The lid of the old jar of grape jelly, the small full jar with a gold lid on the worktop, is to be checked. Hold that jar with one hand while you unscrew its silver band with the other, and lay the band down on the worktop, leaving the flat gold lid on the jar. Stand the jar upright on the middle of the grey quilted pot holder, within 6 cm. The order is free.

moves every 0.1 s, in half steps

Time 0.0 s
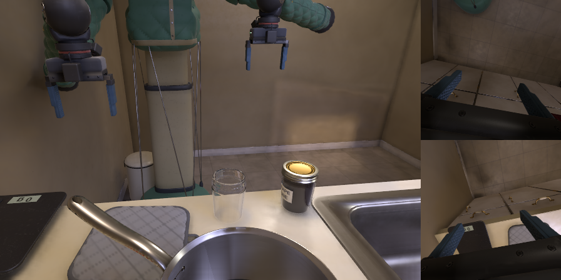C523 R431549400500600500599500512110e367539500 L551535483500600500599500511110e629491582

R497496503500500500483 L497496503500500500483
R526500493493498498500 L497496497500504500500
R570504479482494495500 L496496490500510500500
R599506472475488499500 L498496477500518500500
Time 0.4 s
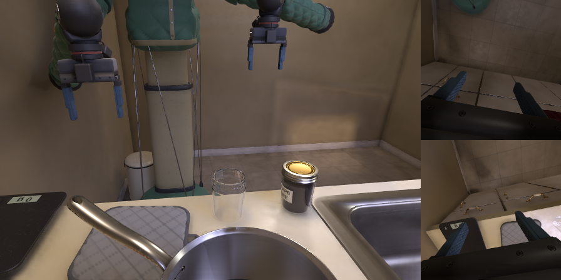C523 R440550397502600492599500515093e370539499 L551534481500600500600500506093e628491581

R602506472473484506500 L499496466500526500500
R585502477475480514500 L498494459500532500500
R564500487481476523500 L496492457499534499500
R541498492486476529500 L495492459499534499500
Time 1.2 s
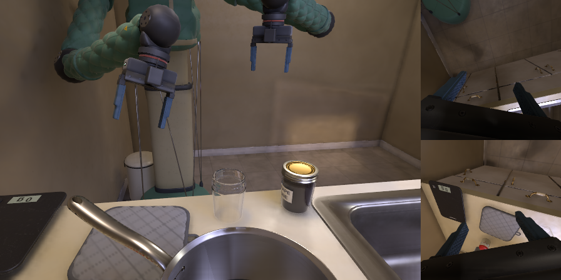C523 R464551391474591466582539542093e382530490 L550533462500600501591500459093e622495566

R530494497492476529500 L499494457497532500500
R528494499492476529500 L498494459499534499500
R528494499492478529500 L495492459500534500500
R530494497492476529500 L495492459500534500500
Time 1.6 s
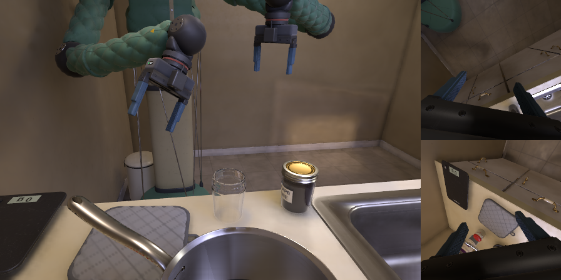C523 R471551390462581456563558552093e387524486 L550533453499600501578501438093e619496559

R530492497492476529500 L496492457499532499500
R531492499492476529500 L496494457499532499500
R531494499493476528500 L498492459500532500500
R533492497493474528500 L496492460499534501500
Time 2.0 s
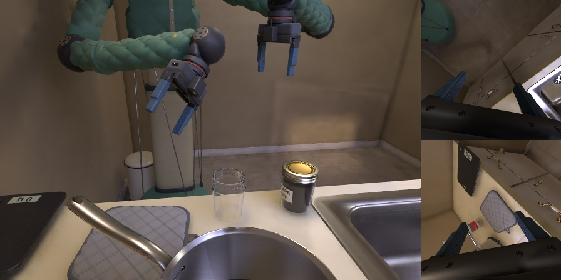C523 R478550388454569444538572558093e391519482 L550532443500600501561501421093e616496551

R533492497492474529500e536468483 L496492457497534500500
R531492499492474529500 L496494457499532499500
R533490497492474529500 L496494457499534499500
R533492497493476528500 L498492459500534500500
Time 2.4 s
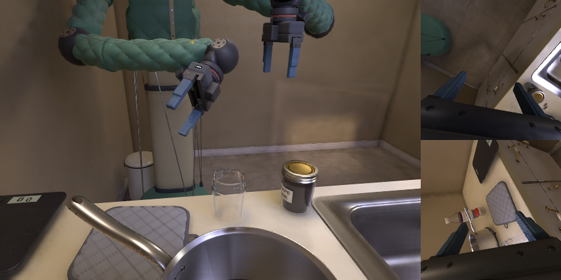C523 R486549387453555431510581558093e395513479 L550531434500600500539500408093e612495544

R534492499493474528500 L496492457500534500500
R533492500493474528500 L496492457499532499500
R534490499493474528500 L496494460499532499500
R535492500493474528500 L496492457499534501500
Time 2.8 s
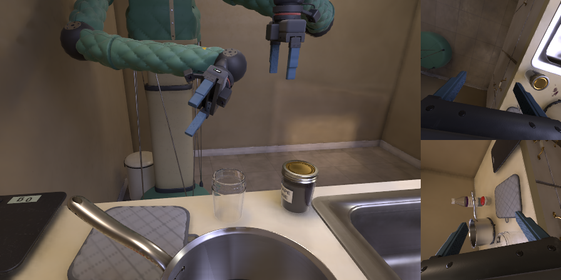C523 R493548387457541420481583553093e399509477 L550531424500600500515500401093e608493537

R538492500493474528500 L496492457499534501500
R535490500493474528500 L496492457499532499500
R535492500493474528500 L498492459499532499500
R534492499493474528500e533476494 L498494459500534500500
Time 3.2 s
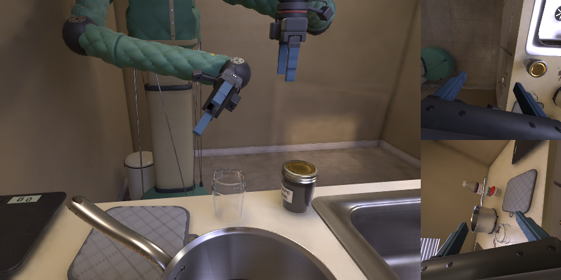C523 R502547386465529411455578543093e402505476 L550530415499600500490500400093e603491530

R538492500492472529500 L496492457500534500500
R537492502493474528500 L496492460499532499500
R538492503493474528500 L495492459497534500500
R537490502493474528500 L498492459497534500500
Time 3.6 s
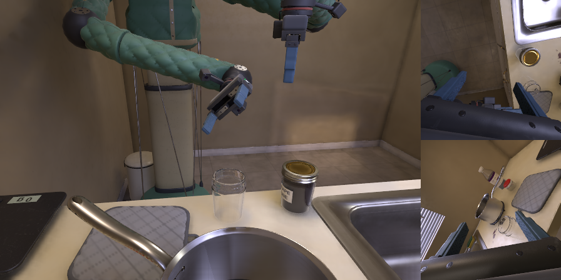C523 R510546386479517404432568527093e405499474 L550529405499600500466500406093e599489523

R537492502493472528500 L496494457499534499500
R537492502493474528500 L496492457499532499500
R538494503493472528500 L496492457500532500500e458482451
R538494503493472528500e529478496 L498492459500534500500
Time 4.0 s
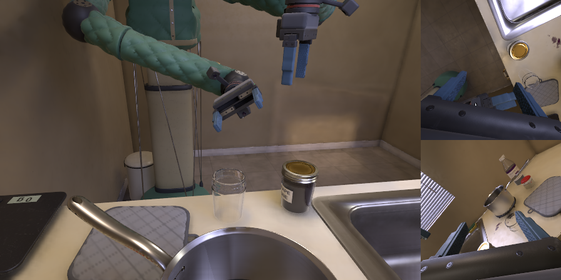C523 R519546386495510401415553509093e406495472 L550529396500600501444500417093e593485516

R537494505493474528500 L498492459499534499500
R539492505493474528500 L496492457497534500500
R539494505494472529500 L498494459500532500500
R538494506494472529500 L495492459500532500500
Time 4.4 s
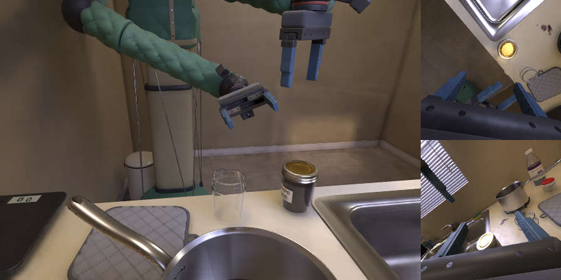C523 R527545386513506401406533489093e408488470 L549528386500600501425500434093e587482509

R538494506493472528500 L495490459499534499500
R538494506492472527500 L496494460497534500500
R536494507493474528500e530476500 L498492459497532500500
R534494507493476525500e530476500 L498492459499532499500
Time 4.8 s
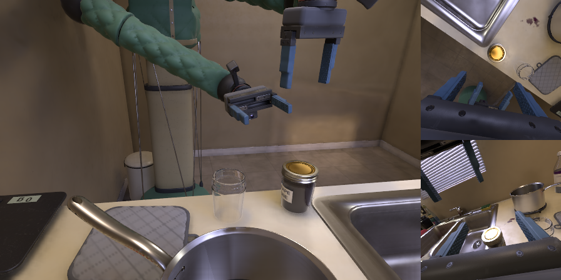C523 R536545387531505405405512470093e410481468 L549527377500600500411500454093e580478503

R531496507495476524500 L498492459499534499500
R524498505495482518500 L496492466500528500500
R514494506497488511500 L495494480500518500500
R507494505 L498496491499510499500
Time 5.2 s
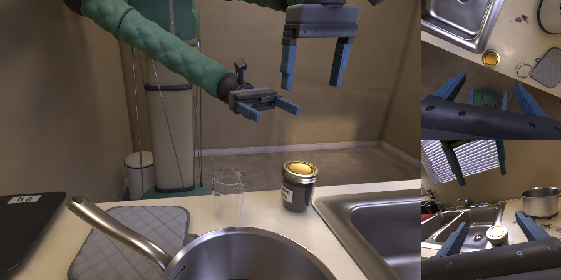C523 R541545387541506409409500459093e412476467 L549527370500600501404500471093e572475497

R500496503500498503500
L497494503
hold
R497496503
hold
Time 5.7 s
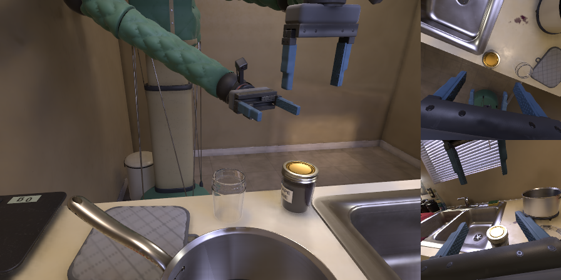C523 R541545387542506409409499458093e412476467 L549527370500600500404500472093e571475496

L496496501
R496494504
R494492505
hold
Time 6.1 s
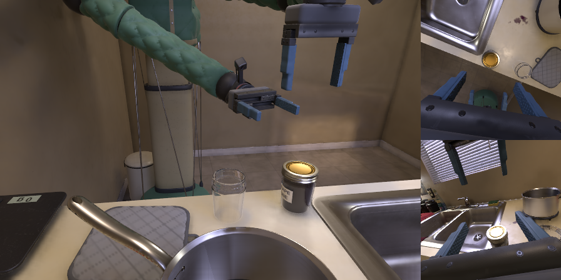C523 R540544387542506409409500458093e411475467 L549527369500600500404500472093e571475496

hold
hold
R499498501 L496498504
R499508501e519526509 L496506504e464506478
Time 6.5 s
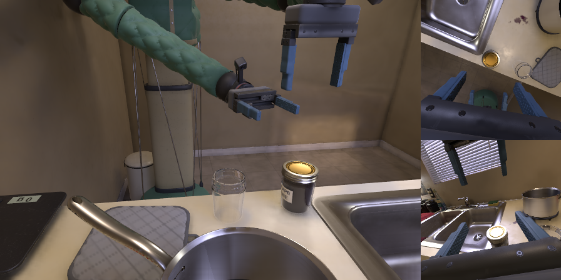C523 R541545387542506409409500458093e411475467 L549527370500600500404500472093e571475496

R497522503e518540508 L497520503e464520478
R497536503e518554508 L497536503e464534478
R497548503e519564509 L497548503e461544478
R499542501e519560509 L499542501e463540480
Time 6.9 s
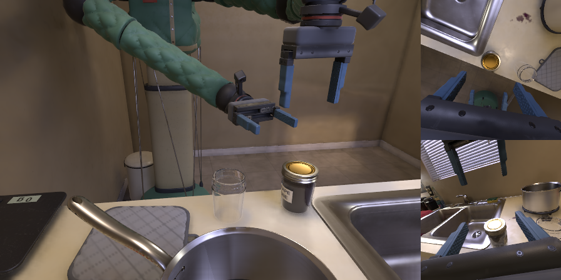C523 R540554387542507409409500458093e412483468 L549536370500600500404500472093e571482496

R498538504e518556508 L497538503e464538478
R497536503e517556506 L496536504e466540480
R496540504e515562508 L496538504e464544478
R497542503e515564508 L497540503e463544480
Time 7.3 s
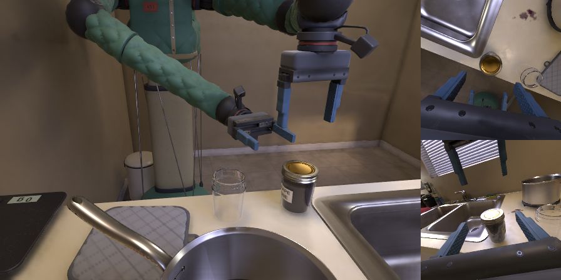C523 R540563388542506409409500458093e412492468 L549546370500600500404500472093e571491496

R497540503e518560508 L497540503e464542478
R499538501e518558508 L497538503e466542480
R497538503e517558506 L497538503e466544480
R498534504e514556506 L497534503e466542480
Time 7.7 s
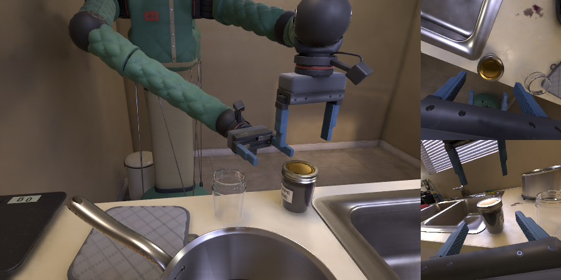C523 R540572388542506409409500458093e412502468 L549555370500600500404500472093e571500496

R497520503e513544505 L497520503e468530480
hold
hold
hold
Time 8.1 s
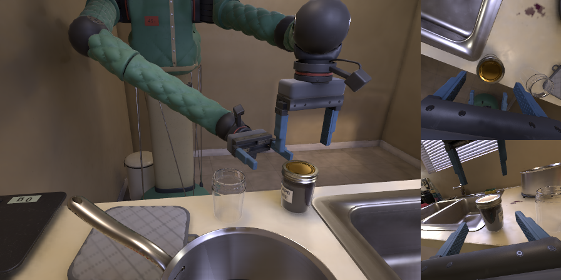C523 R540574388542506409409500458093e411505467 L549556369500600500404500472093e571504496

hold
hold
R503502492 L499500501
R509508481 L500506500
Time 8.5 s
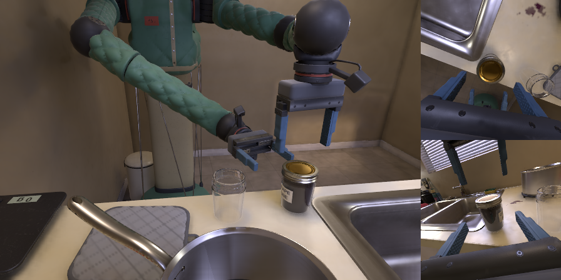C523 R541575386542506409409500458093e412505467 L549557369500600500404500472093e571504496

R520512463 L501518501
R527516443 L501530501
R531514434 L500536503
R530510435e594546544 L499536501
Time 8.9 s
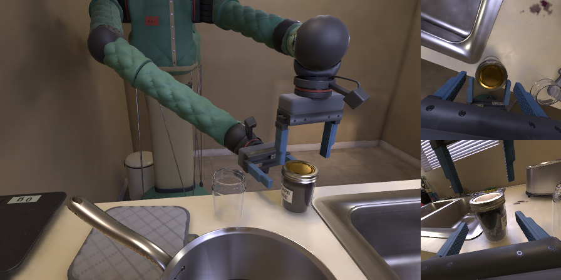C523 R548579374542506409409500458093e422511471 L550564369500600500404500472093e570507496

R525504445 L497534503500502500500
R518500457 L496528504
R508500473 L496518504
R503494486 L496508501
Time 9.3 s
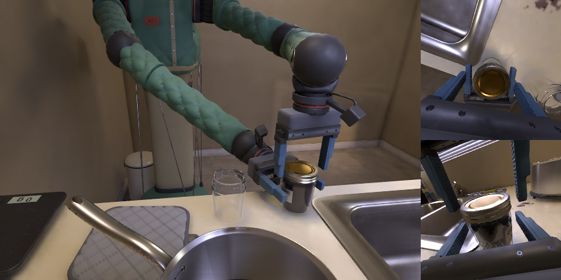C523 R552580365542506409409500458093e433515477 L550570369500600500404500473093e569509496

R499494496
hold
R498496504
R497494503500500500460 L498496504500500500460
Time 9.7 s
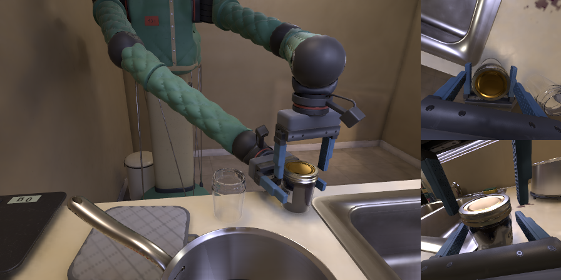C523 R552580364542506409409500458093e435516478 L550571369500600500404500473093e568510496

R497496503500500500460 L498496504500500500460
R496496504499500499460 L497496503500500500460
R497496506499500499460 L497496503500500500460
R496496504500500500490 L497496503499500501490
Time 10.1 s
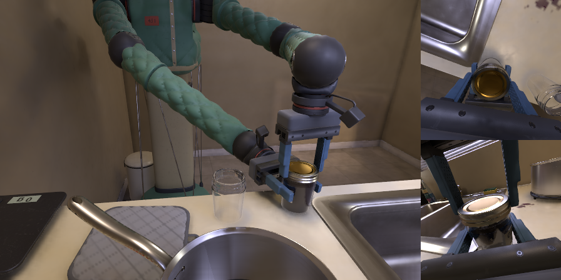C523 R552580364542506409409500458065e435516478 L550571369500600500404500473070e568510496

R497496506500500500490 L497496503499500501490
R497496506500500500490 L497496503500500500490
hold
hold
R496496504
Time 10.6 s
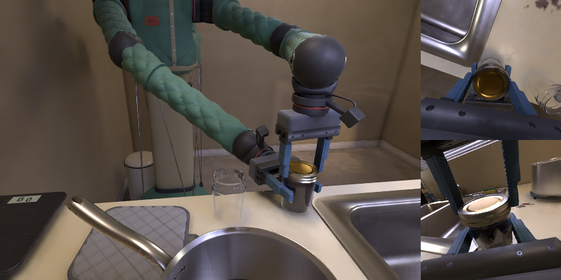C523 R552580364542506409409500458065e435516478 L550571369500600500404500473070e568510496

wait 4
L496494504
L494492505
hold
hold
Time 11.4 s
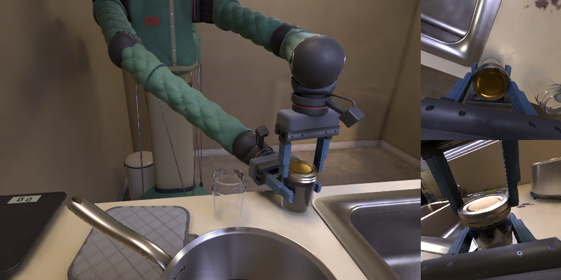C523 R552580364542506409409500458065e435516477 L550571369500600500404500473070e569510496

L496492504500496500500
L496492504500480500500
L496492504499458501500
L494492503499424501500
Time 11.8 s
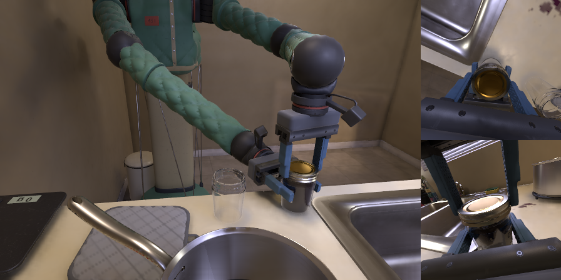C523 R552580364544506411410500456065e433515477 L550571369500600500408500461070e569510496

L496490504499398501500
R497496503 L496490504500388500500e463500480
L496490504500384500500
L496490501500390500500
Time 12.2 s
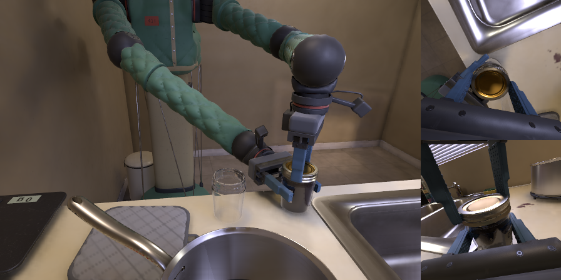C523 R552580364542506409409500458065e434516477 L550570369500600500460500408070e568512497

L494492503500388500500
R498496504500500500500 L494490503499388499500
L494490503499388499500
L494490503499390501500e461502478
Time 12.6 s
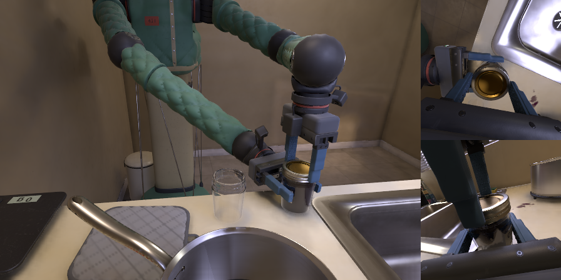C523 R552580364542506409409501458065e434516477 L550570369500600500539500408070e567515497

L496490501499388501500e463498480
R498496507 L496490501499390499500
L496490501499392499500
L496490501499390499500
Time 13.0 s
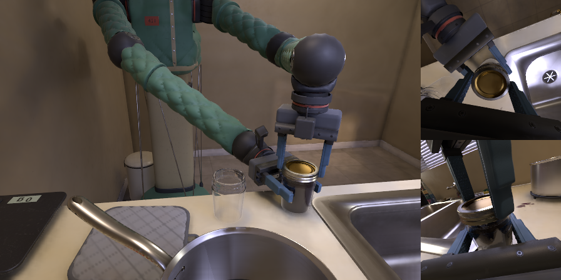C523 R552580364542506409409501458065e434516477 L549570370500600500593500464070e565517497

L497490503499388499500
L496490501499390499500e461496478
L497490500499390499500
L499490501501390499500
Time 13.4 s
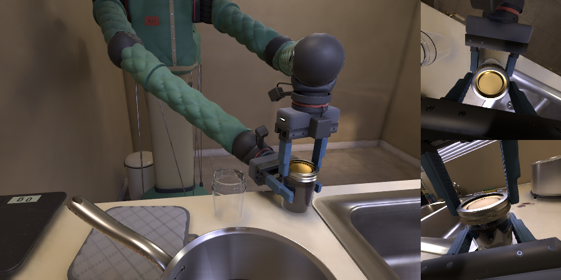C523 R552580364542507409409501458065e435516477 L549570370499600500590500543070e564520497

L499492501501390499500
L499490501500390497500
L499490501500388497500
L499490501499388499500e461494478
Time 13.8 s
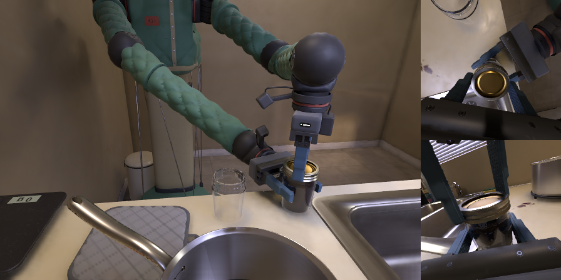C523 R552580364542507409409501458065e435516477 L549570369500600501531500595070e561523497

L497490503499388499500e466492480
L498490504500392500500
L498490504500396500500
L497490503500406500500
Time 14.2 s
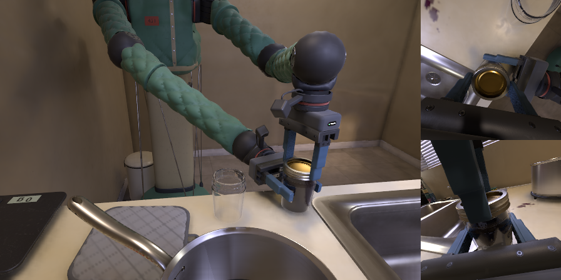C523 R552580364542506409409500458065e435516477 L549569369499600500453500588070e558526497

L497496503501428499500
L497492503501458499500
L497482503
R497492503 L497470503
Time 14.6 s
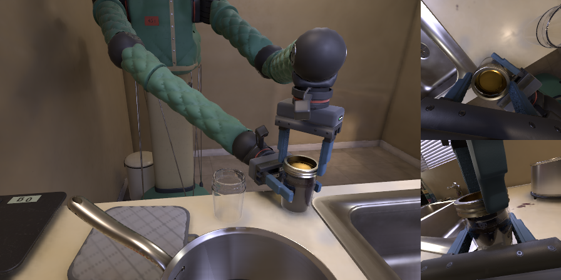C523 R552580364542506409409500458065e435516478 L549567369500600501425500567072e556527496

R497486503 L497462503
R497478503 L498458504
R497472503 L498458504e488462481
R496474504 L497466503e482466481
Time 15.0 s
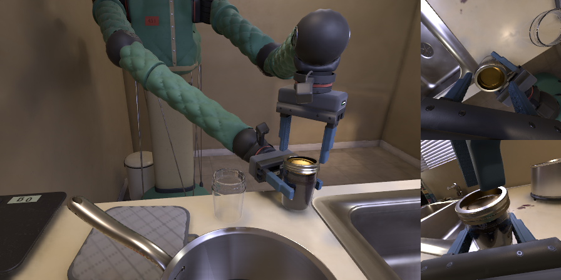C523 R552578364542507409409500458065e433514476 L549560369500600501426500567072e558524496

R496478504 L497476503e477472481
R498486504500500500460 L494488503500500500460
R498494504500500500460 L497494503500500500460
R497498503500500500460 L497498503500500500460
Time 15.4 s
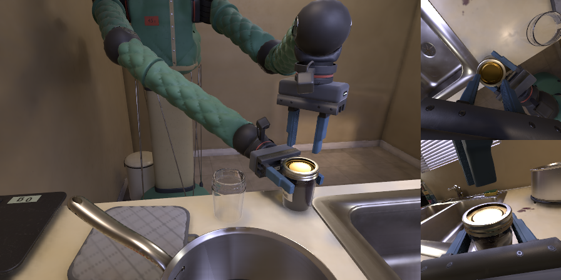C523 R552575364542507409409500458068e433513476 L549557369500600500426500567030e558523495

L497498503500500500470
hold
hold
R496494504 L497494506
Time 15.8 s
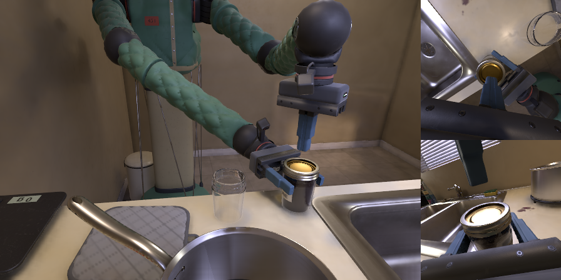C523 R552576364542507409409500458069e433513476 L549558369500600501426500567000e558523495

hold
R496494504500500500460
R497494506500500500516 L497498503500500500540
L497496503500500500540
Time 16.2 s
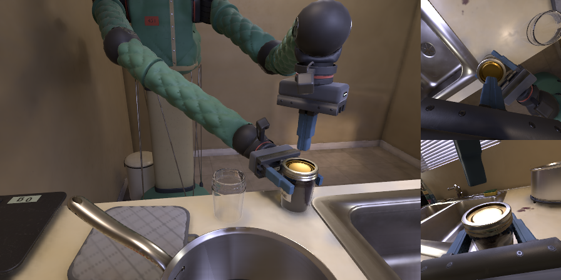C523 R552576364542507409409500458075e433513476 L549558370500600501426500567000e558523496

L497496503500500500540
R497496503 L497496503500500500540
L497496503500500500540
L497494503500500500540
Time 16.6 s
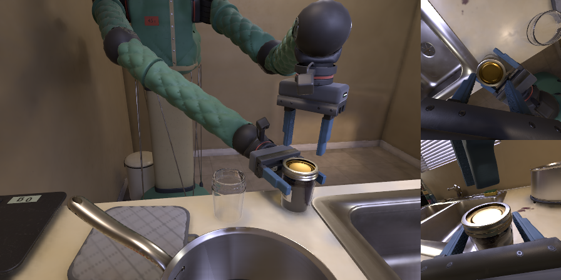C523 R552576364541507409409500458082e433513476 L549558370500600501426500567067e558523495

L497496503500500500526
hold
L496498504
R496498504 L496504504
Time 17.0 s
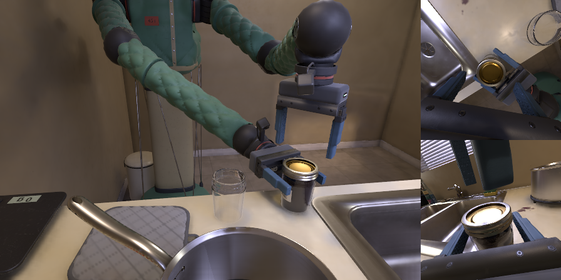C523 R552576364542507409409500458082e433513476 L549558370500600501426499567093e558523495

R496502504 L498514504
R497506503 L498526504
R498510504 L498532504
R498510504 L498534504497500500500
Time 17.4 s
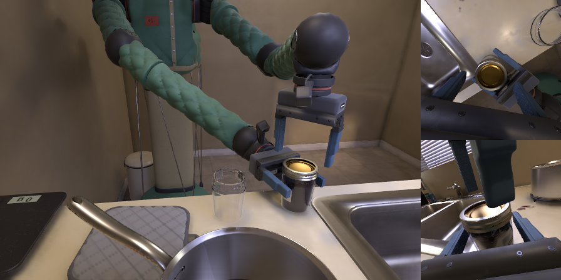C523 R552578364542507409409500458082e434514477 L549563370500600501426499567093e558525496

R496508504 L498530504
R496502504 L498520504
R496500504 L497510503
L497502503
